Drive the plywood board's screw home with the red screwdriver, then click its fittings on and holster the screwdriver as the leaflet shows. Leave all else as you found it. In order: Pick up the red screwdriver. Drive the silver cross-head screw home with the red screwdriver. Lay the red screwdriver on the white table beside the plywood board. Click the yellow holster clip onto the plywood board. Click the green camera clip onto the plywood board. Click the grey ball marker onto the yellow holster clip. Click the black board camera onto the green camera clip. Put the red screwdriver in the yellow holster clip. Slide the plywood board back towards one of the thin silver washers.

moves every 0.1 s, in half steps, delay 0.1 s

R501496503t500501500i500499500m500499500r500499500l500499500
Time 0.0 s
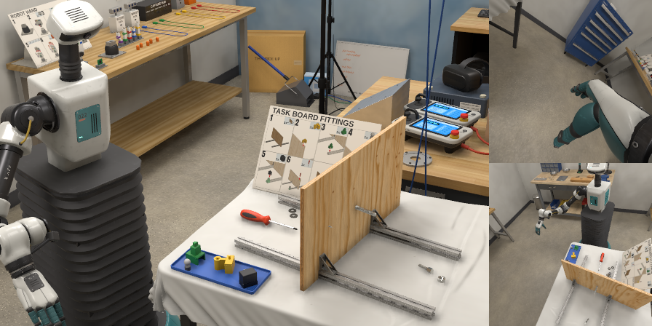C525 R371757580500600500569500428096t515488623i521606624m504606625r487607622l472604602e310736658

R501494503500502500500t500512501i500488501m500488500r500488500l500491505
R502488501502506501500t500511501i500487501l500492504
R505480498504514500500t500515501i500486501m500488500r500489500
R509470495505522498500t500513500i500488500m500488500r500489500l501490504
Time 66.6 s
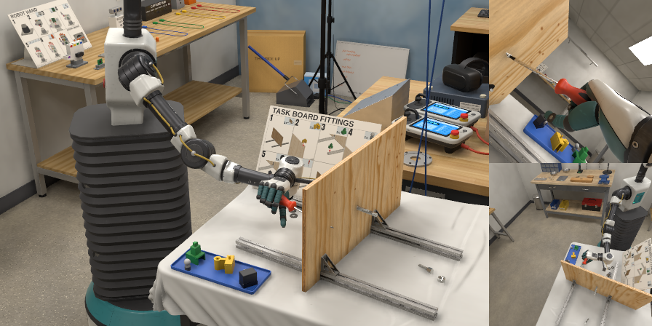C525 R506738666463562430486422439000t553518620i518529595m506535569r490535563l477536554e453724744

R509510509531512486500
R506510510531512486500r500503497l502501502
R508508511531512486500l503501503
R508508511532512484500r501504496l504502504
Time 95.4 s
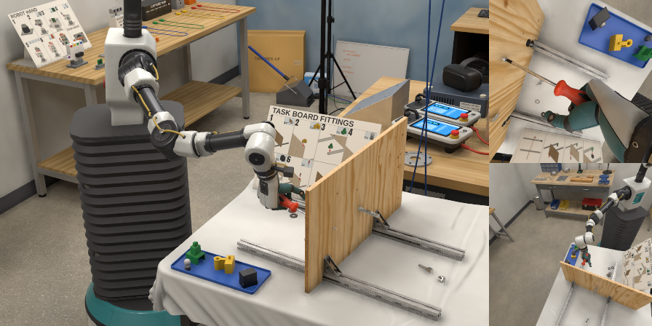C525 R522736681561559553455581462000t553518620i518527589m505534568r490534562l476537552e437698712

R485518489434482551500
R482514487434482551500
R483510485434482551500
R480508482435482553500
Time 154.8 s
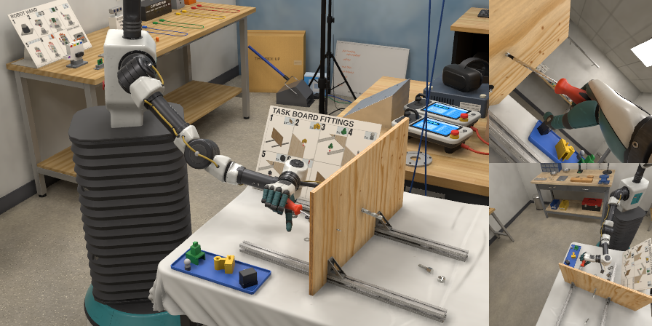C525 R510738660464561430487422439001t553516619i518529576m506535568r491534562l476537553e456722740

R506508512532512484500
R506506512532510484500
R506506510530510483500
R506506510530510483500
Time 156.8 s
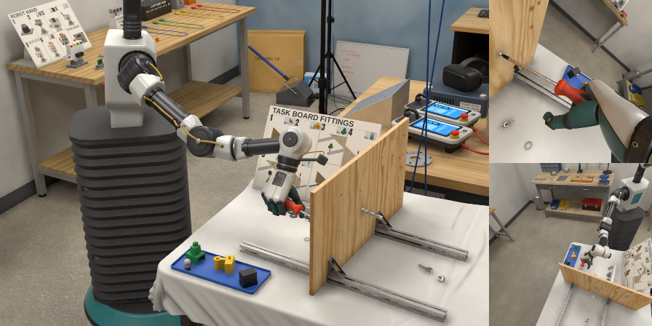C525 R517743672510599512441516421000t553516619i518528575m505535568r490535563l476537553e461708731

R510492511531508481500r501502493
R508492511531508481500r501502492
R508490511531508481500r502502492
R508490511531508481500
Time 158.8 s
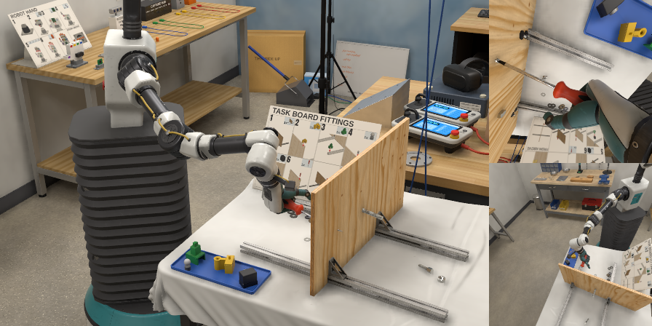C525 R526734679569537561462592487000t553516619i518528575m505535569r490535562l476537552e442696710

R501484503529508481500r502502494
R502484501529510481500r502502493
R502484501529510481500r502502492
R500484500527510480500
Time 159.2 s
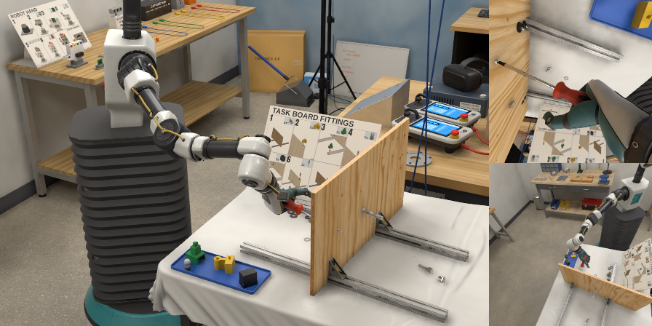C525 R527731679575521562472596503000t553516619i518528575m505535569r490535562l476537552e440695707

R500484500522506477500
R497484501514504476500
R499486502506502483500
R498490504r499504497
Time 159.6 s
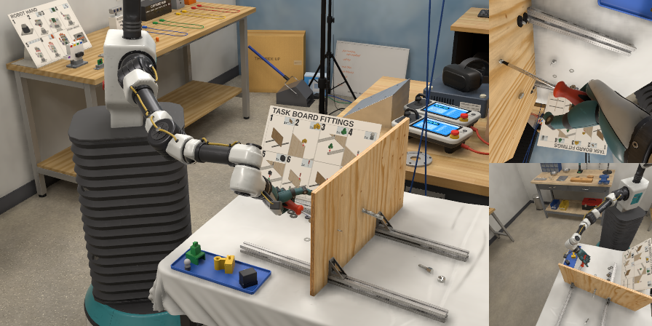C525 R528728678580501559487598516000t553516619i518528575m505534569r491534561l476537552e436694705

Rr498504498
Rr498504499
hold
R499492506502500496500r501503496
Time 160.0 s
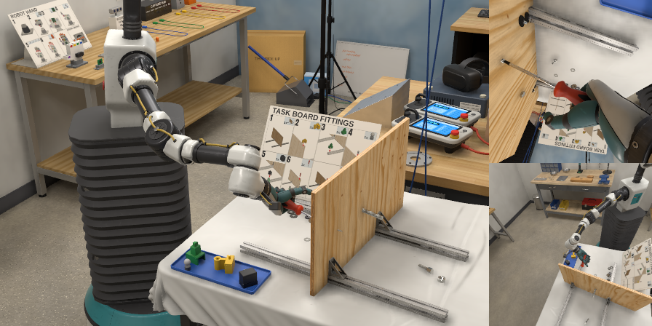C525 R528728678581500559488598517001t553516619i518528575m505535569r489535563l476537553e434693704

Rr502503494
hold
hold
Rr500503495
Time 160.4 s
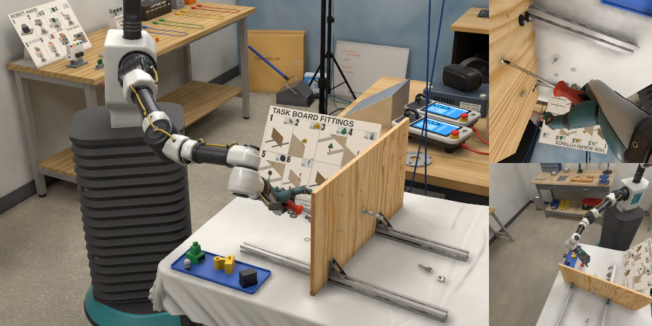C525 R528728678581499559489598517000t553516619i518528575m505535569r491535562l476537553e433693704

hold
Rr499502494
hold
Rr500502493
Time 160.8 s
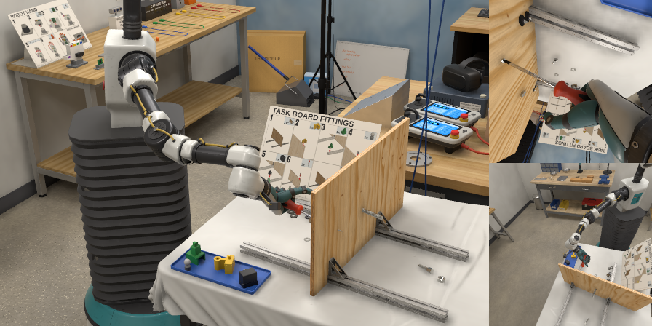C525 R528728678581499559489598517000t553516619i518528575m505535569r490534562l476537553e433693704

hold
hold
hold
hold
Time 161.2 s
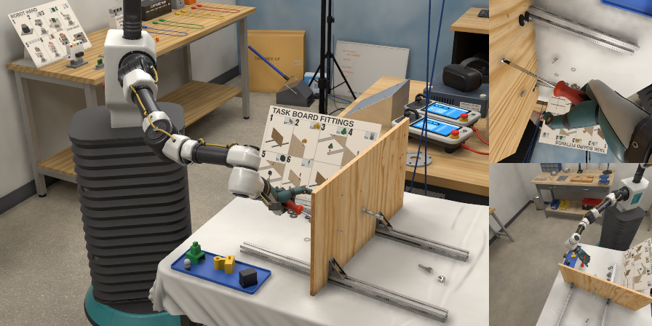C525 R528728678581499559489598517000t553516619i518528575m505534569r490534561l476537552e433693704

hold
hold
hold
R497500505479492512500
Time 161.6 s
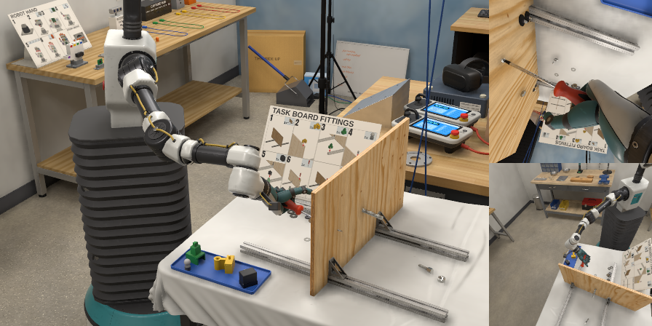C525 R528728678581499559489598517000t553516619i518528575m505534569r490534561l476537552e433693704

R495510506457486526500
R493516506443482537500
R493518506441484541500
R492516503441484541500
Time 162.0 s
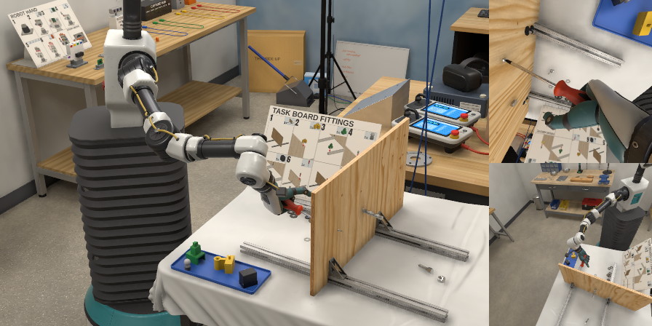C525 R526732678574528562472596490000t553516619i518528575m505534568r490533560l476537552e434694705

R491516500440484542500
R488516497440484542500
R488514497442484543500
R486512493442484543500
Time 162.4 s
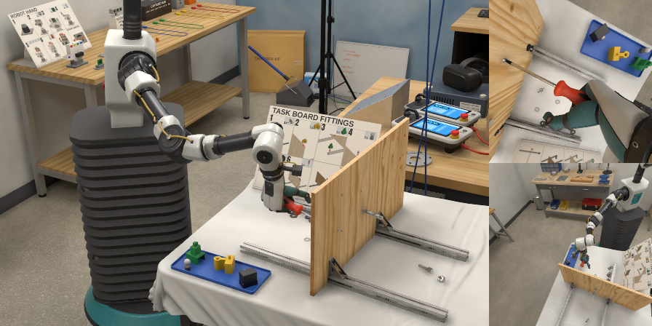C525 R524738677555567550452575454000t553516619i518528575m505534568r490533560l476537552e442700711

R486508491442484543500
R485506489439484544500
R484504488439484544500
R484502488442484543500
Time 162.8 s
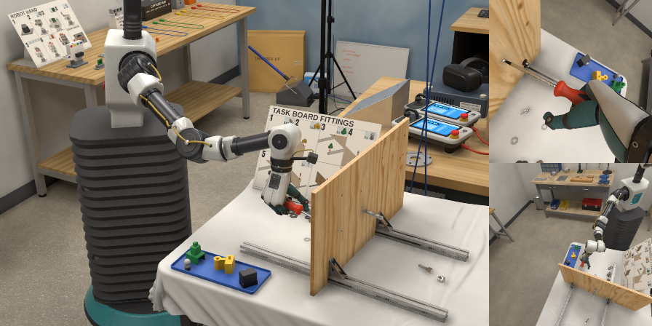C525 R520742673529593524442537427000t553516619i518528575m505534568r490533561l476537553e453707722

R485500486445484540500
R490496493463490527500
hold
R499494502495498502500
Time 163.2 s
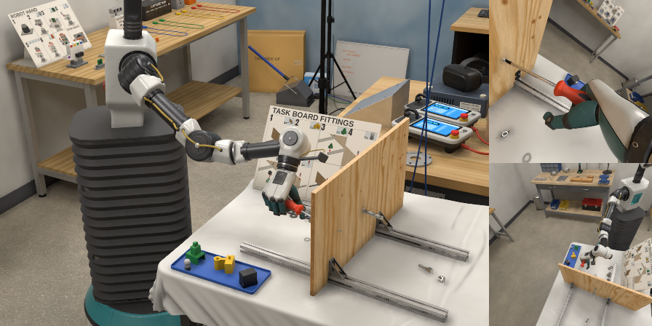C525 R517743669507600497444502417000t553516619i518528575m505534568r490533560l476537553e459712732

hold
hold
R498494504
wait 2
B500499500
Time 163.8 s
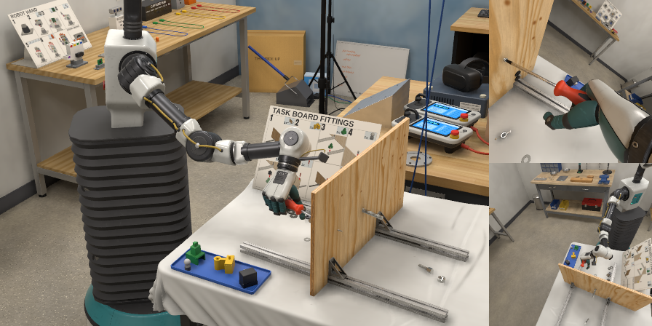C525 R517743669506600495444499417000t553516619i518528576m505534568r490533560l476537553e459712732

R499494506 B498497501
R500494509 B496495502
R502496514501502498500 B494492503
R501496516 B493490504
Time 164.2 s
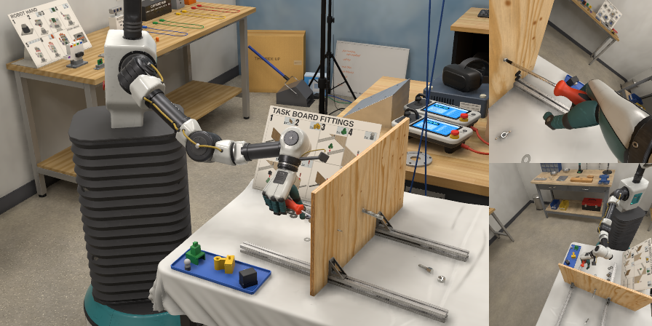C525 R517743669506600495444499417000t553516619i518528576m505534568r490533560l476537553e459712731

R504496520 B492489505
R504496520498500499500 B491489504
R504494520498502499500 B492489504
R503494517 B493490503
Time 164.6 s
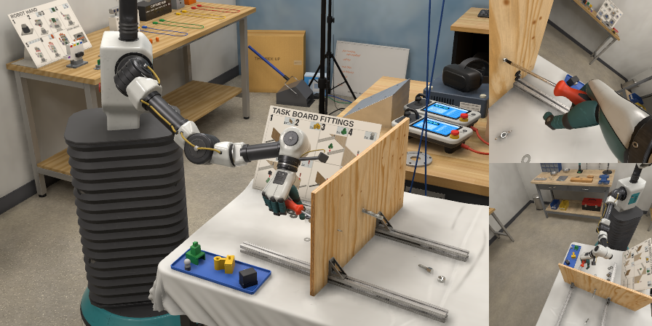C525 R517743669506600496444500417000t553516619i518528576m505534568r490533560l476537553e458713729

R503494512 B495493503
R500494509 B497496502
hold
hold
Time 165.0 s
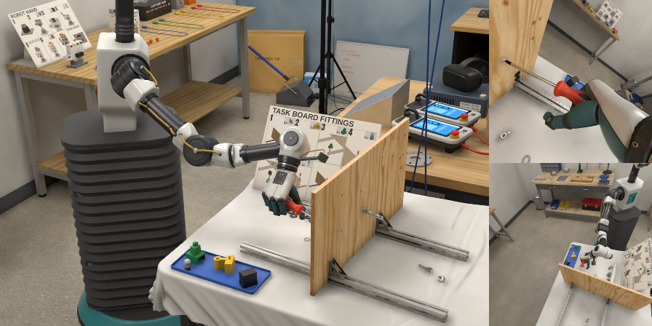C525 R517743669506600495444500417000t553516619i518528575m505534568r490533560l476537553e457714728

hold
hold
hold
R494494499492498503500
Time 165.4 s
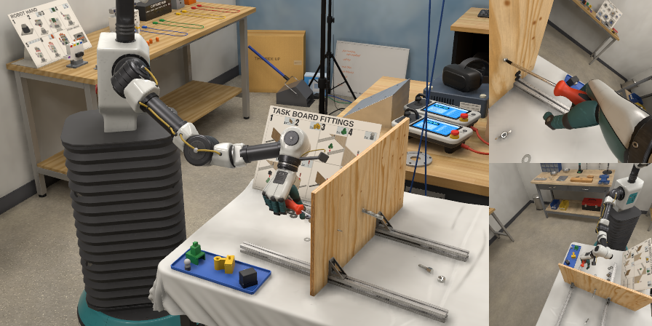C525 R517743669506600496444500417000t553516619i518528576m505534568r490533560l476537553e457714728

R493494497484496510500
R489496495474492517500
R488494492467490522500
R487494490464490525500
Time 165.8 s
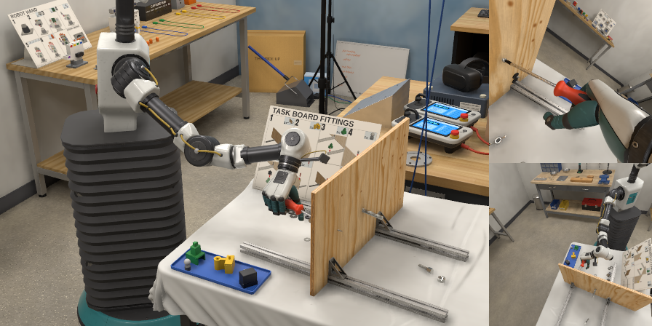C525 R516743668500599488446490416000t553516619i518528576m505534568r490533560l476537553e458715729

R490492489464490525500
R490490489464490525500
R490490489464490525500
R490490489461490526500
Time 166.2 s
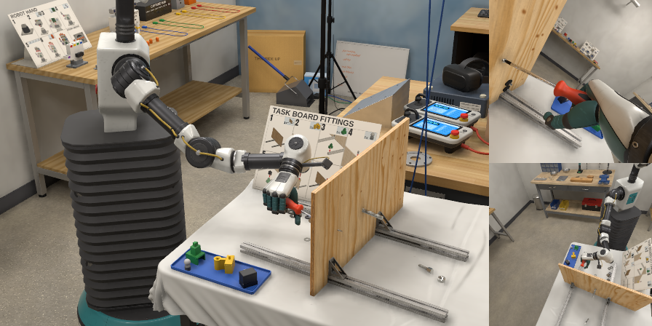C525 R514742665486593465456462419000t553516619i518528575m505534568r490533560l476537553e458718733

R490488489462490524500
R491488491462490524500
R491486491464490525500
R493484492463490527500
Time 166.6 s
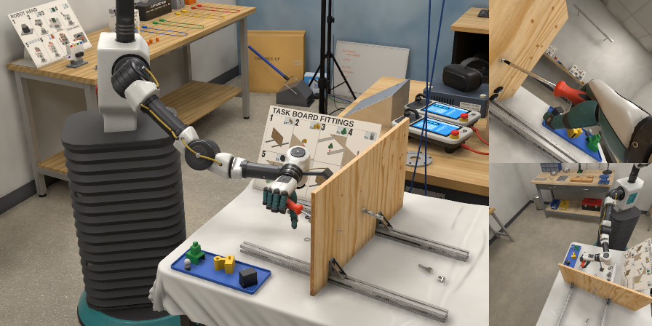C525 R512740661474578443469438428000t553516619i518528575m505534568r490533560l476537553e457721735

R494482490464490525500
R493484492464490525500
R493484492464490525500
R494482493464490525500
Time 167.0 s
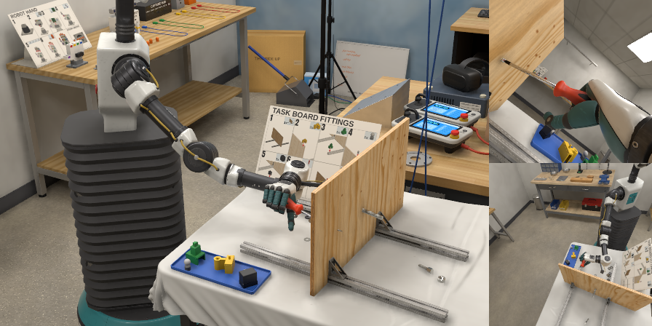C525 R511737659466560427483420442000t553516619i518528575m505534568r490533560l476537553e455723736

R494480493464490525500
R495482496470492521500
R496486498477494516500
R498492499490496511500r500505499
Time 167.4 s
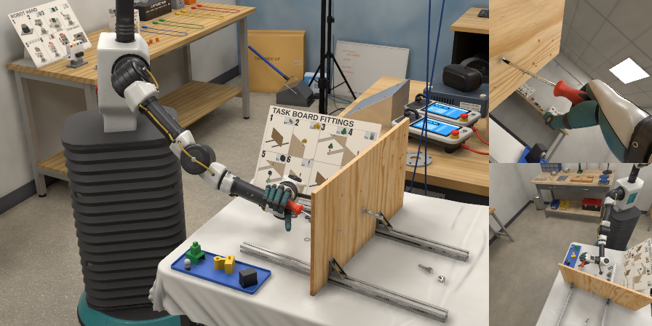C525 R510734657463535414501408462000t553516619i518528575m505534568r490533560l476537553e453724735

R497498501502498510500r500506501
R499502502509498509500r500506501
R498504504513500506500
R498508504518504500500r500504497
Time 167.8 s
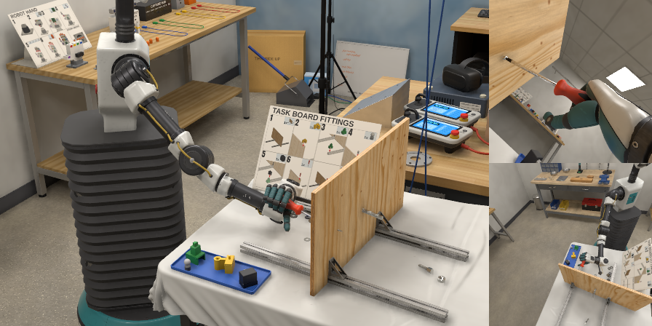C525 R510733656462528412510406466001t553516619i518528576m505535569r491535563l476537553e452725734

R499510506522508491500r500503495
R501510507527508486500
R501510507527510484500
R501510507529510485500
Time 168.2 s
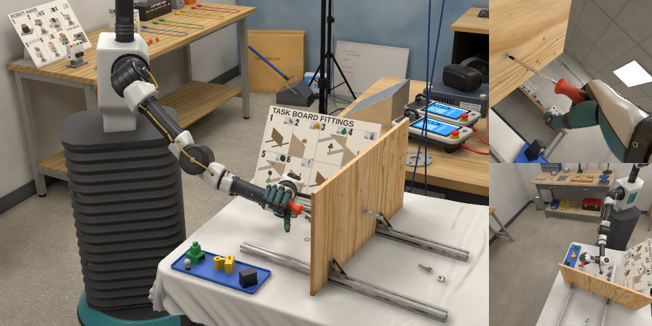C525 R510735657462540417503411455001t553516619i518529576m506535569r491535563l476537553e453724735

R500510509530510483500
R502510510530510483500
R502510510529510485500
R502508510529510485500
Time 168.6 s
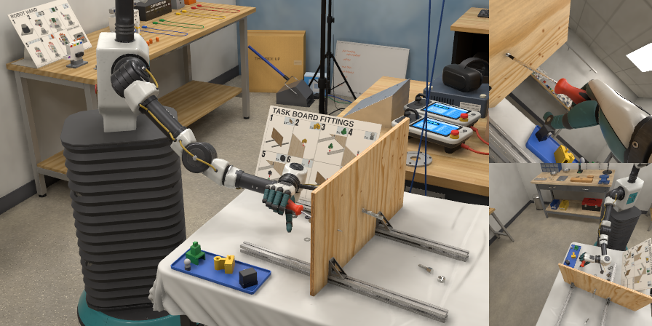C525 R510738659463558427490420441001t553516619i518529576m506535569r491535563l476537553e455723736

R502508510529510485500
R504506511530510483500
R504506511529510485500
R504504511529510485500
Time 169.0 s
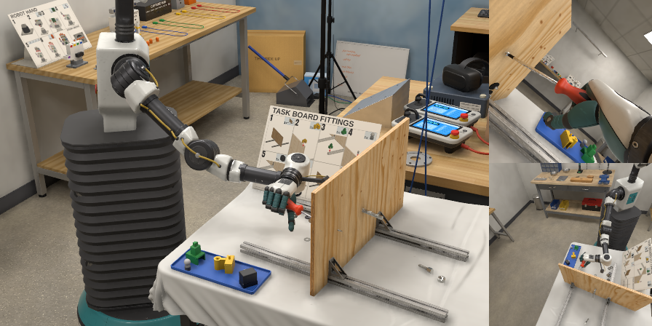C525 R511740661468574441477433429001t553516619i518529576m506535568r491535563l476537553e457721736

R504506511529510485500
R506504512528510482500
R506502512528510482500
R506502512529510485500r499503496
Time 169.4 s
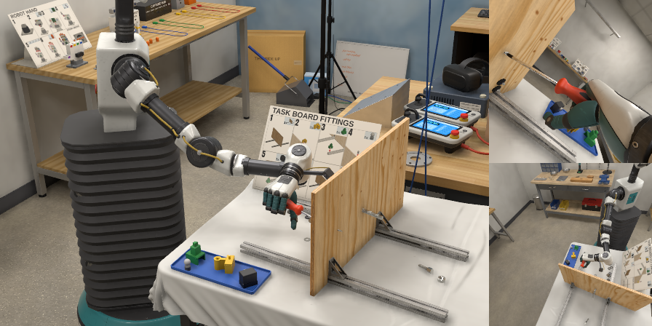C525 R512742663473585454467447422001t553516619i518528576m506534568r491534562l476537553e459718735

R506500512529508485500r499503495
R507500512527508484500r498502495
R506500510527510484500
R506500510527510484500r499503495
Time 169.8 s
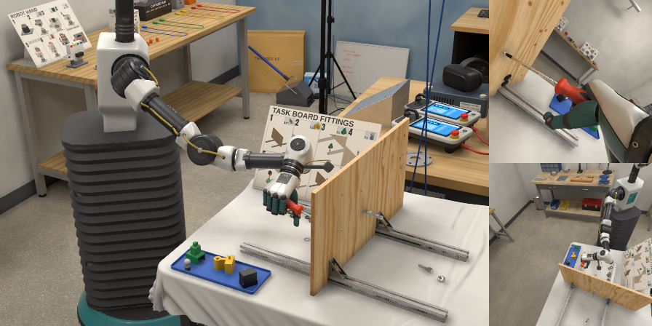C525 R513743666484595473455468416000t553516619i518528576m506534568r490534561l476537553e460716733

R508498511530510483500r500503496
R507498512527508484500
R508496511527508484500
R508498511527508484500
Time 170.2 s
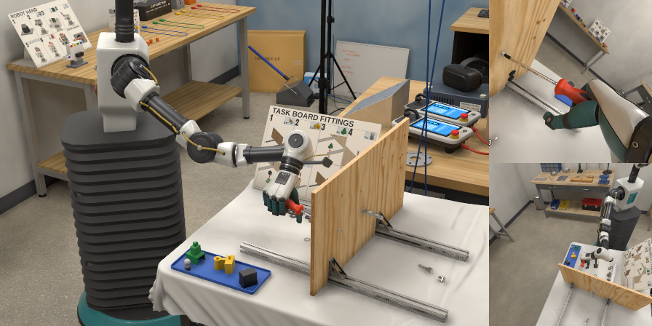C525 R515743668494599490447488416000t553516619i518528575m506534567r490534561l476537553e460713731

R508496511530510483500
R508496511530510483500
R508494511530508483500
R509492509528508482500
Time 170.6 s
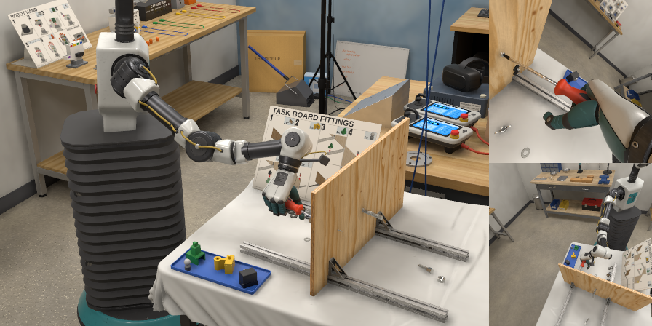C525 R517744670505600504443506418000t553516619i518528575m505534568r490534561l476537553e459710727

R507494508530508483500
R507494508530508483500
R509492509530508483500
R509492509530508483500r501504497
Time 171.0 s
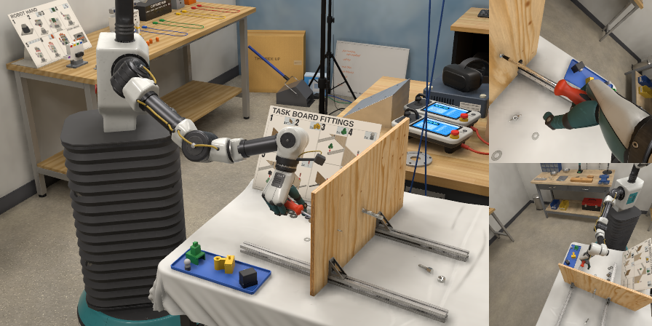C525 R519743673519596522440529425000t553516619i518528575m505534568r490534562l476537553e457708722

R509492509530508483500
R508490506531508481500r502504496
R508488506531510481500r502503495
R506488505531510481500r502502494
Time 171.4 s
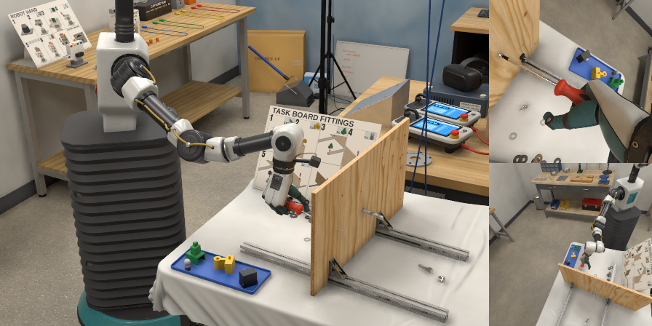C525 R521741675532588535441547435000t553516619i518528575m505535569r491535563l476537553e454706717

R506488505529508481500r501502492
R505488503529508481500
R507488503529508481500
R507488503531510481500
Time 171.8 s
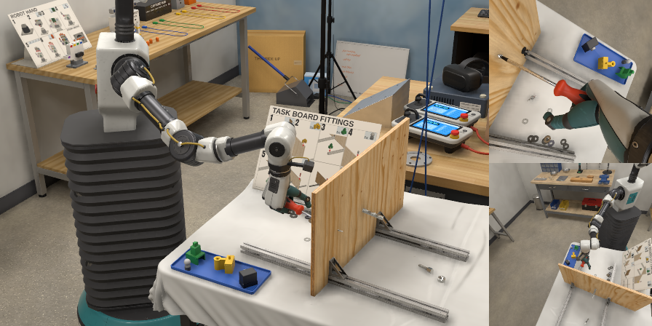C525 R523740677544576547444565448000t553516619i518528575m505535569r491534562l476537553e449704711

R505488503531510481500
R504486502531510481500
R504486502529508481500r499503497
R504486500529508481500r498503497
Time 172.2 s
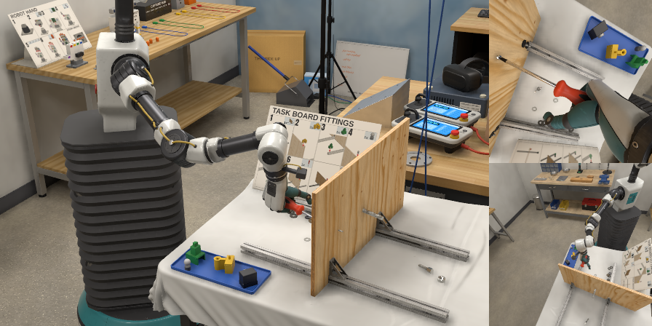C525 R525737678556561556450579464000t553516619i518528575m505535568r491534562l476537553e443702706

R504486500529508481500
R503484499529510481500
R503486499529510481500r500502494
R503484499529508481500r502502493
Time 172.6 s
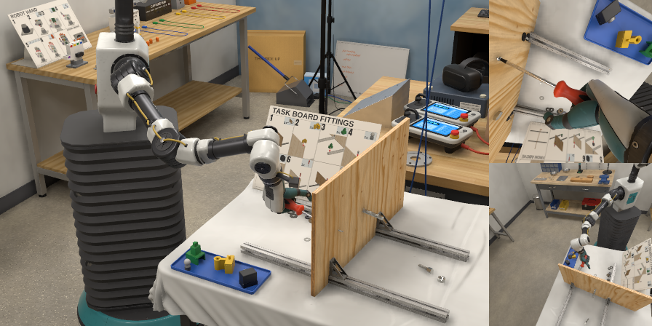C525 R526735678566544561459589480000t553516619i518528575m505535569r489535563l476537553e437699701

R503484499529508481500
R501484498529508481500
R502486496529510481500r500503496
R502486496529510481500
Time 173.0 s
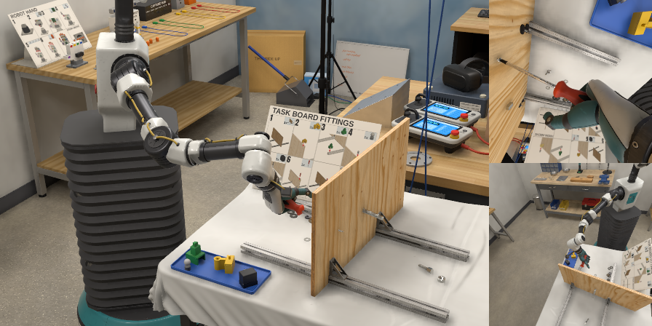C525 R527732679573527563469595496000t553516619i518528575m505535569r490534562l476537553e433696698

R502486496527510480500
R500486496521506479500r501503495
R498486495512504479500r502503494
R499488497505502485500r502502493
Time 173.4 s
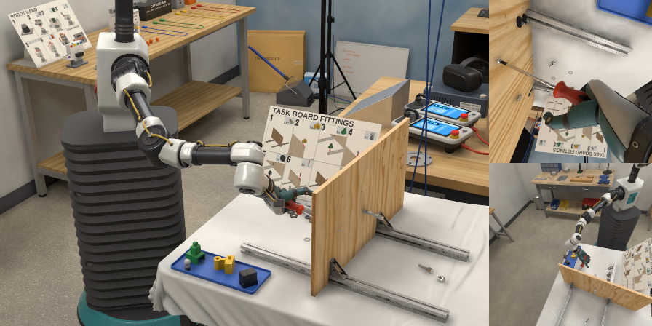C525 R528729678579505561483597514000t553516619i518528575m505535569r490535563l476537553e429695696

hold
R500494500r499503496
hold
Rr498503497
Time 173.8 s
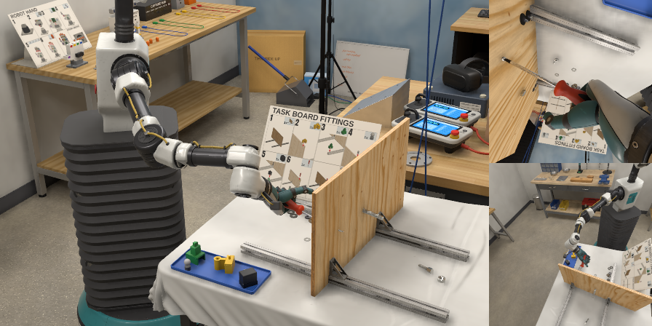C525 R528727678580499560489598516001t553516619i518528575m505535569r491534562l476537553e426693695

Rr499503496
Rr500503495
Rr501502494
hold
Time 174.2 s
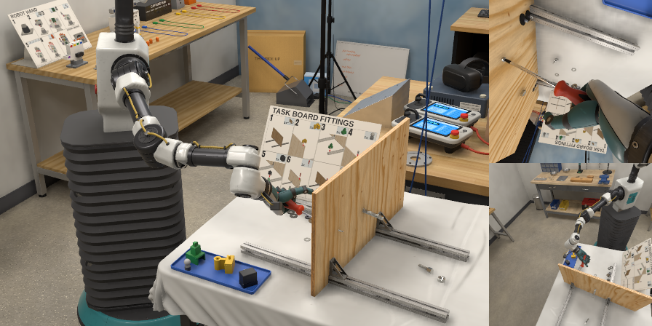C525 R528727678580499560489598517001t553516619i518528575m505535569r489535563l476537553e427693695

hold
hold
hold
hold
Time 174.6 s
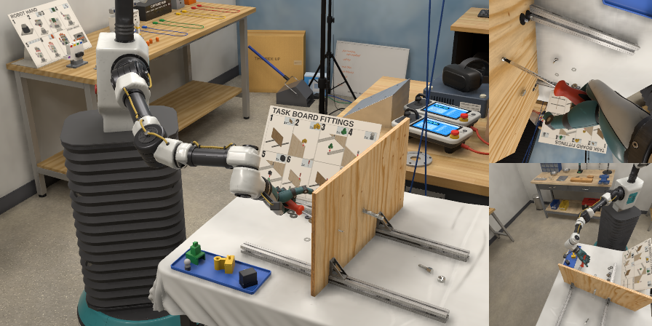C525 R528727678580499560489598517000t553516619i518528575m505535569r490534562l476537553e427693695

hold
hold
R498496499497498501500
R497502501483496507500
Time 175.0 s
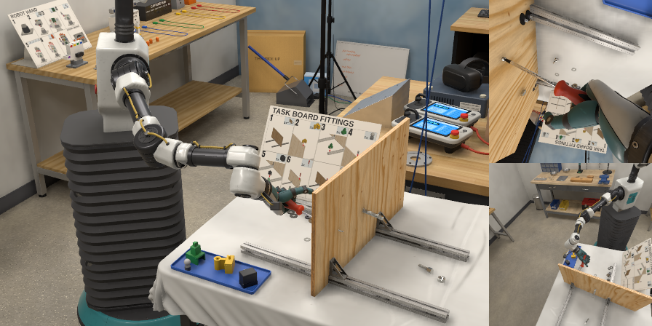C525 R528727678580499560489598517000t553516619i518528575m505534569r490534562l476537553e427693695

R495508502467490518500
R492516503450486531500
R493520501438482542500
R492522498434482546500
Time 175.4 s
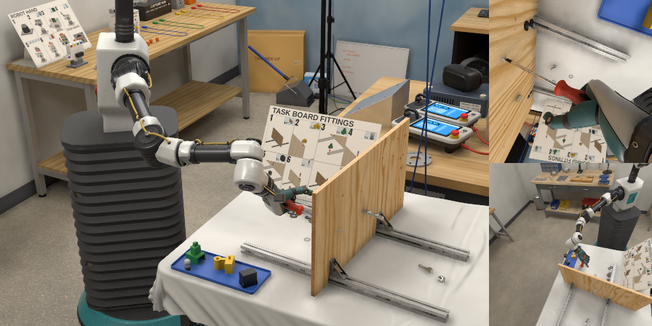C525 R527730678576517563479598499000t553516619i518528575m505534568r490534561l476537553e427694695

R489520495434484546500
R488520492434484546500
R487518490434484546500
R485514489436484547500
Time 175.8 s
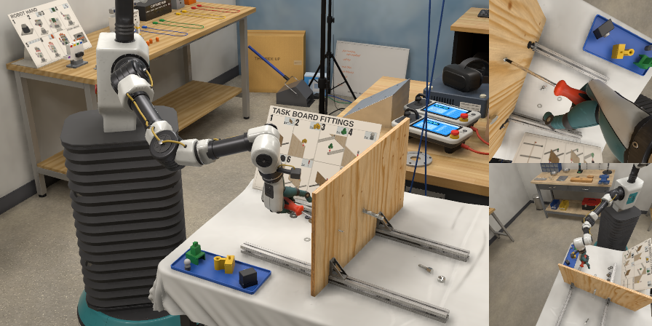C525 R525736677561557556457582463000t553516619i518528575m505534568r490533561l476537553e438702703

R485512486436484547500
R485510486436484547500
R484506483436484547500
R481502480432484550500
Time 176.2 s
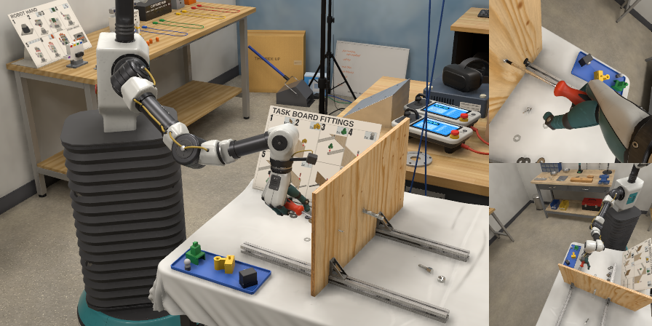C525 R521742673531592526443539428000t553516619i518528576m505534569r490534561l476537553e452709717

R480500477429482552500
R481494475425482555500
R480490473422480558500
R482484474419480559500
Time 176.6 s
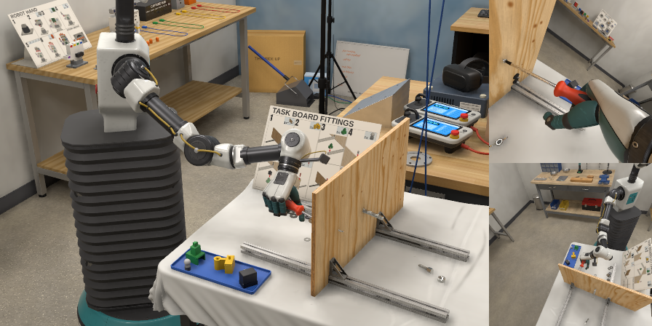C525 R516743666498599484448485416000t553516619i518528575m505534568r490534561l476537553e458715730

R482480474416478560500
R485474475416478560500r500504498
R489470477416478560500r500505499
R493470483426482553500r500505500
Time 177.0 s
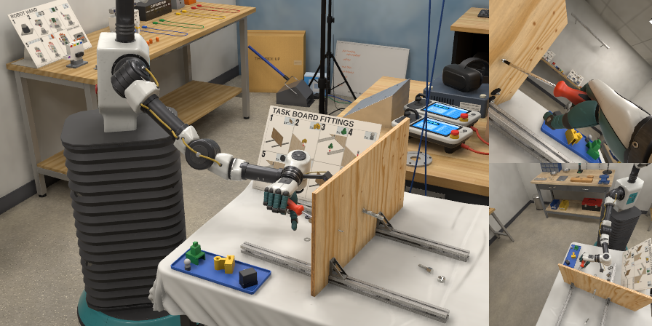C525 R512739659470570436476429434000t553516619i518528575m505534568r490533561l476537553e457721736

R496474489440484542500
R499482493464490529500r501504497
R499492497487494518500r501503495
R498500499503498512500
